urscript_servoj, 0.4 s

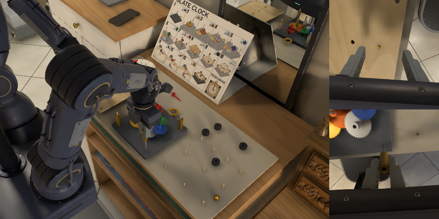R joints -1 11 9 123 -28 53 28, 345 -200 128, 0 0 -100, 0 -100 0, 15. L joints -9 20 9 136 -59 30 -22, 343 148 67, 22 0 -97, -97 0 -22, 61. Torso joints 480. Base. Camera -46 -748 914, 46 53 -71, 76 -65 1
servoj([-0.0139, 0.1962, 0.1521, 2.1530, -0.4807, 0.9169, 0.4804]) # right
rq_move(220) # right
servoj([-0.1527, 0.3491, 0.1502, 2.3757, -1.0326, 0.5232, -0.3869]) # left
rq_move(115) # left
set_torso([0.480])
set_base([0.000, 0.000, 0.0000])

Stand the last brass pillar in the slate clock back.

servoj([-0.0127, 0.2155, 0.1460, 2.1604, -0.4942, 0.8915, 0.4914]) # right
rq_move(255) # right
set_base([0.000, 0.000, 0.0002])
